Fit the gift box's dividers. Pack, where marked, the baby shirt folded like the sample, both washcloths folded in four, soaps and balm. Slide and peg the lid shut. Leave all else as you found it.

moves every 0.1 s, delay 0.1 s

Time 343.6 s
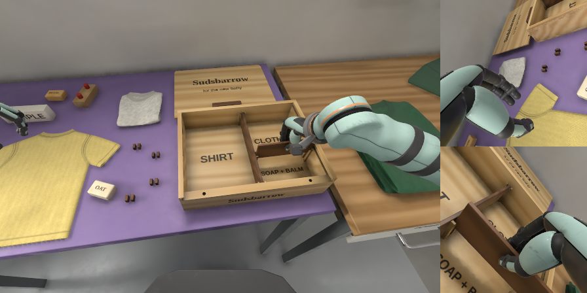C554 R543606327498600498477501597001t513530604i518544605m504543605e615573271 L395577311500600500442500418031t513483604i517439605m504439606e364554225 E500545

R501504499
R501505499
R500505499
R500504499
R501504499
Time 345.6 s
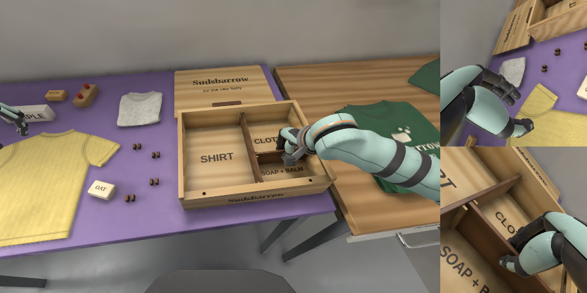C554 R543616327498600498477501597001t513530604i518544605m504543605e614579269 L395577311500600500442500418031t513483604i517439605m504439606e364553225 E500545

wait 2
Rt500517494m501491495
Rt500508498i499496499m500496498
Rt500499500i500501500m499500500
Rm499501500
Rt500499500i500502500m500502500
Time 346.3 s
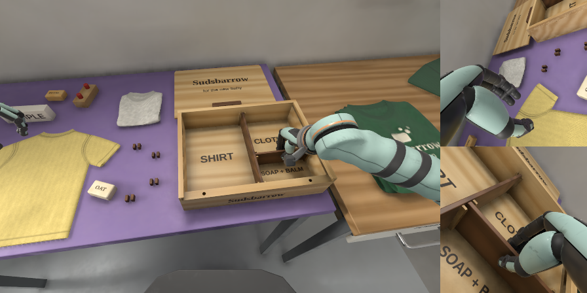C554 R543616327498600498477501597003t513529605i518545606m504543605e614579269 L395577311500600500442500418031t513483604i517439605m504439606e364554225 E500545

Rt500499500i500503500m500503500
R501499498t500497500i500504500m500504500
Rt500490500i500511500m500512500
R501498499t500488500i500514500m500513500
Rt500492500m500512500
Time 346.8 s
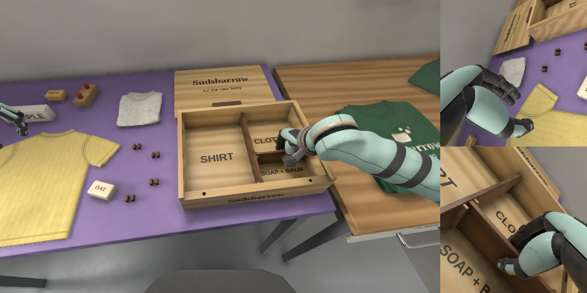C554 R543616327498600498477501597011t513525605i518550605m504549605e614579269 L395577311500600500442500418031t513483604i517439605m504439606e364553225 E500545

Rt500497500
hold
hold
hold
Ri499500500
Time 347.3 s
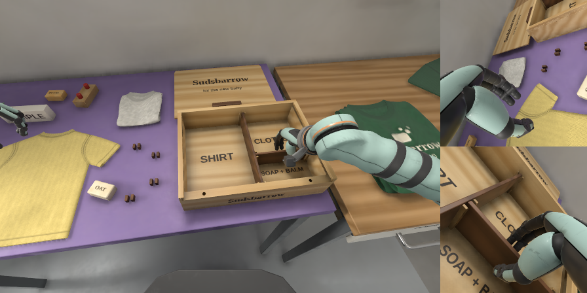C554 R543616327498600498477501597031t513518605i518561605m504561605e615579269 L395577311500600500442500418031t513483604i517439605m504439606e364554225 E500545

hold
hold
hold
hold
hold
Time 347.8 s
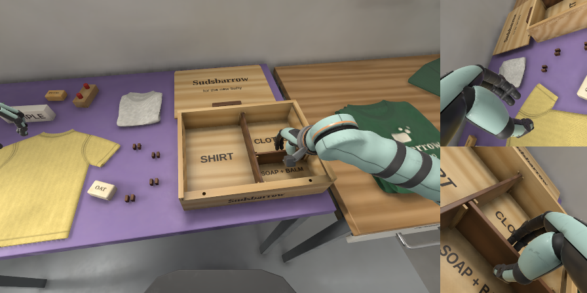C554 R543616327498600498477501597031t513518605i517561605m504561605e615579269 L395577311500600500442500418031t513483604i517439605m504439606e364554225 E500545

hold
hold
hold
hold
hold
